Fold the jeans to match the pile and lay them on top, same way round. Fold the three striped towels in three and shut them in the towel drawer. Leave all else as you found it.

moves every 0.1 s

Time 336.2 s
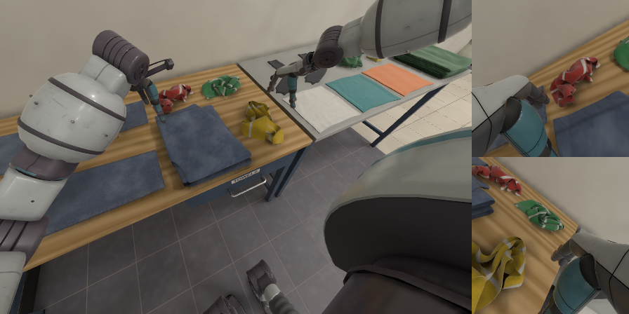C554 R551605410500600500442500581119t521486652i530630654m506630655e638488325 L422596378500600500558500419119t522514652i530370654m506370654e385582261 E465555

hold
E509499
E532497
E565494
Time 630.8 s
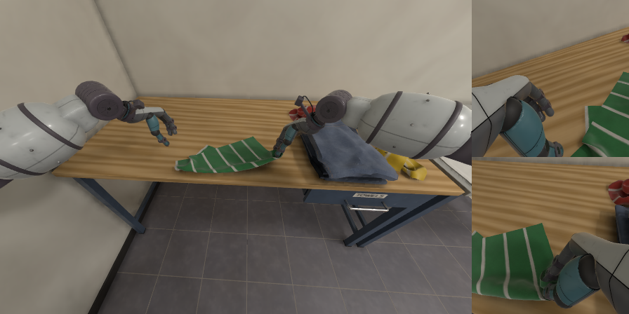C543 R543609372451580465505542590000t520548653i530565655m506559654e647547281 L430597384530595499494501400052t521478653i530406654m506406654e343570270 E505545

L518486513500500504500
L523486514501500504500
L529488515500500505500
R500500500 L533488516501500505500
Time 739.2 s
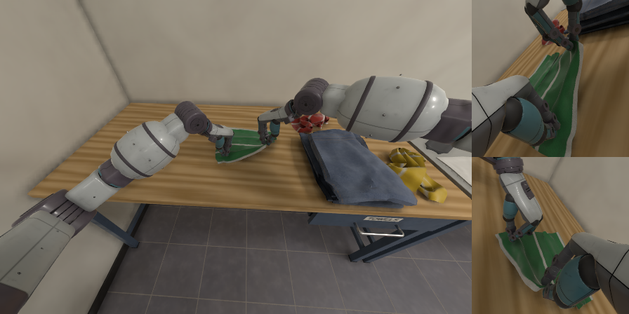C543 R532604384500600500433500574000t521546653i532563655m505558653e638538293 L486619384500600500433500425000t520447653i532440654m506443653e383600297 E505545

L498484501
L498484501500501500500
L498484501
L498484501500501500500t501501500i498496500m500492501
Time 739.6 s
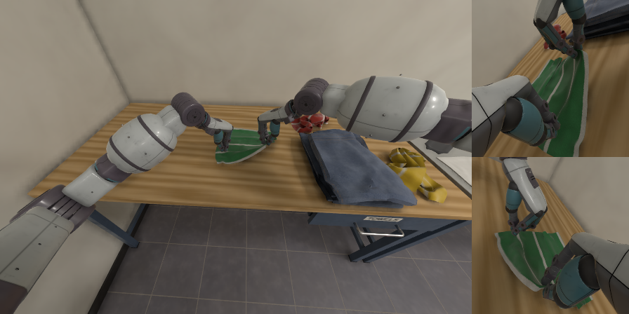C543 R532604384500600500433500574000t521546653i532563655m505558653e638538293 L485612384500600500433501426000t521447653i532439654m506443653e382597299 E505545

L498485501
L498487501500501500500
L499491500t502491497i498507497m500500499
L500496500t502487496i499509497m500504499
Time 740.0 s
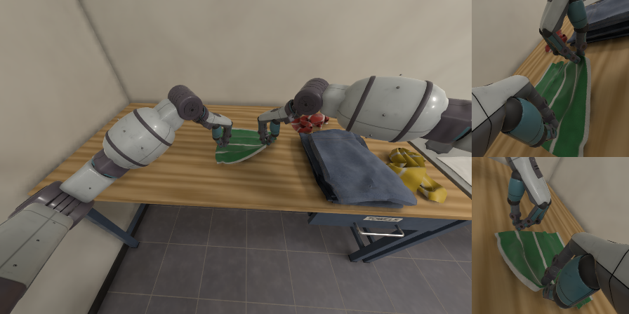C543 R532604384500600500433500574000t521546653i532563655m505558653e638538293 L485608385500600501432501427000t520448653i530435655m506437653e382595301 E505545

L500499500t502492498i499506498m500502500
Lt502499500i500501500m500500501
Lt501500500
Lt501500499i501500500m500499500
Lt501500499
Lt501499499i500501499
Lt501497499i500502499m500501500
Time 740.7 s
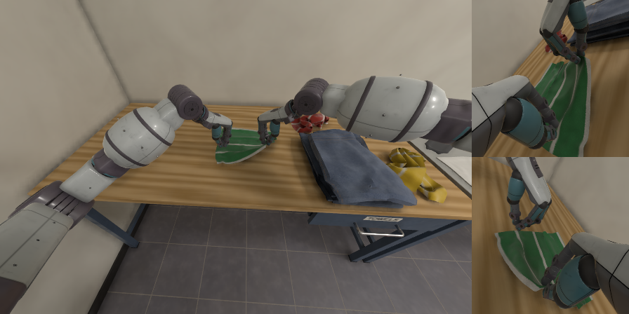C543 R532604384500600500433500574000t521546653i532563655m505558653e638538293 L485608385500600500432501427000t520449653i531435655m506436654e382595301 E505545

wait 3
Li499502499
hold
hold
R500493499500501501500 L497497498499499498500t501498500i500501500m500499500
R500486497499502503500 L493493496498498496500t501508501i500492501m500491500
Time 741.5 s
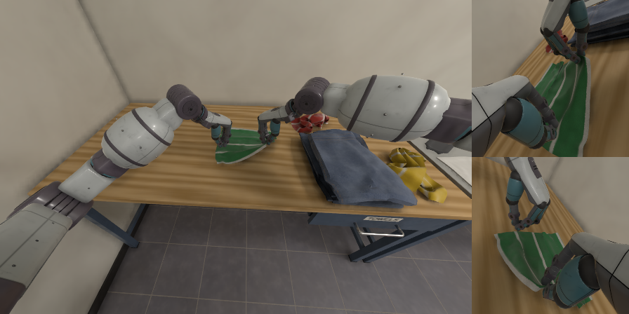C543 R532602384499600500434499575000t521546653i532563655m505558653e638538293 L484607384502600499433501426000t520449653i530434655m506436654e382595300 E505545

R500477494499503504500 L487489494498496495500t501519501i500484502m500481501
R500471492498503505500e509490491 L485488492497495493500t502521501i501480501m500477501
R500467492498504506500e508488491 L485487491497494492500t500520500i500480500m500486500
R500468492497504507500e508491491 L485487491496494492500i500488499m500490500
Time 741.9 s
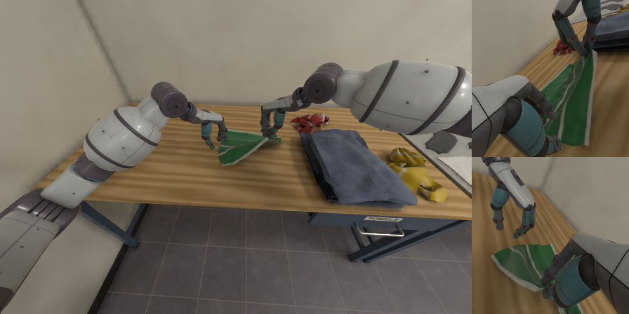C543 R532590381491600498438496579000t521546653i532563655m505558653e642535290 L479601381513599496439505421038t521472654i531412656m506414655e376595296 E505545

R500468492498504507500e507490491 L486487491496494492500t500506500
R500470492497504506500 L487490490496495492500i499499499m500496500
R500467493498504506500 L489488490497495492500
R500470492498503506500 L491490489496494493500
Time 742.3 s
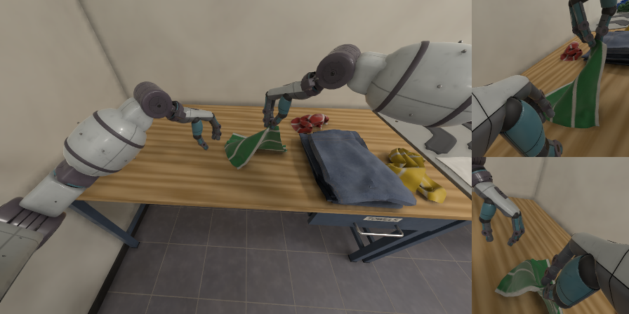C543 R532577378481598495443493582000t521546653i532563655m505558653e645532286 L474597376525597493446508416046t521475654i530409654m506409655e370595289 E505545

R499469491498503506500 L493490490496494493500
R500468491497504507500 L495490490497494492500
R500469492497504507500e507492491 L496492490497494491500
R500469492498504508500e507492490 L498491489497495490500e490505485
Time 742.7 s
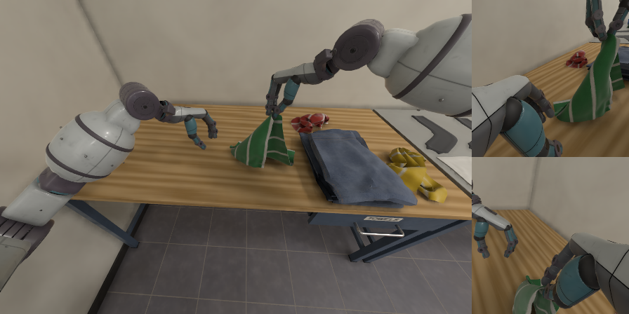C543 R531562374472596494449491585000t521547653i532563655m505558653e647528282 L472592371537592491455510411046t521475654i530409654m506409655e366595284 E505545

R499469491498504509500e507495490 L498493489498495489500
R500467491498504510500e507494489 L498491489499494489500e490504479
R500471490497504509500 L499495487498494489500
R499467492498504509500 L499491488498494489500
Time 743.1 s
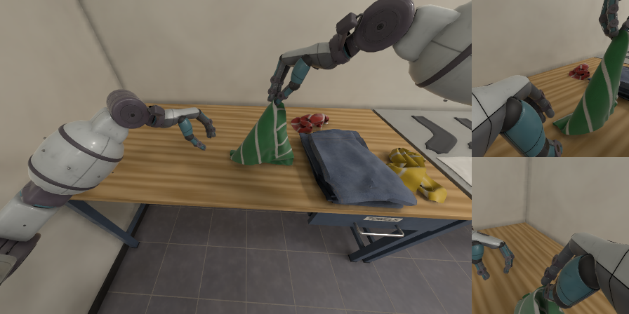C543 R530549370459591493456487589000t521547653i532563655m505558653e650526278 L472588367552585493464514408046t521475654i530409654m506409655e361598276 E505545

R499472491497504509500 L500497486497495489500
R499470491498504510500 L500495487498495488500
R499470491498504510500e506496490 L500495486498494488500
R499470490497504510500e506493490 L500495485498494489500
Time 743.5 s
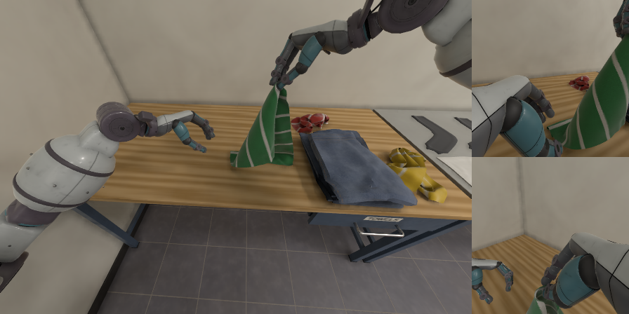C543 R529538366447585493463484591000t521547653i532563655m505558653e653525273 L473586362565576495474517405046t521475654i530409654m506409655e359602266 E505545

R499469490497504509500 L500495485498494489500
R499471491498504509500 L500496486498495489500
R499477493499503507500 L501498488498496491500
R499483495499502505500 L501498491499497493500
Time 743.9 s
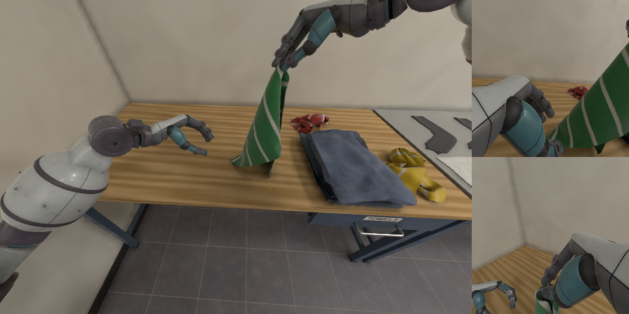C543 R528525363437577494470483594000t521547653i532563655m505558653e655523270 L473583356576565499484517403046t521475654i530409654m506409655e358607256 E505545

R500491497499501503500
R500497499 L500500499
hold
hold
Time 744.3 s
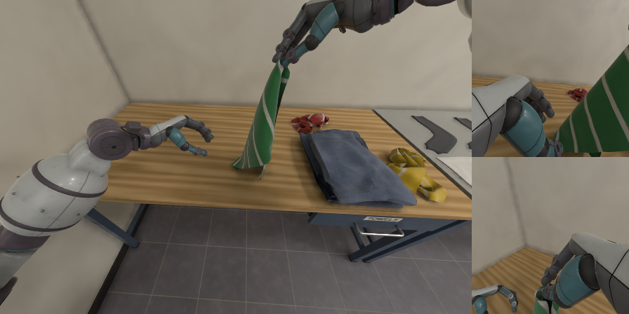C543 R528523362435576494471483594000t521547653i532563655m505558653e655523269 L473583355578563500485518403046t521475654i530409654m506409655e358608254 E505545

hold
hold
hold
hold
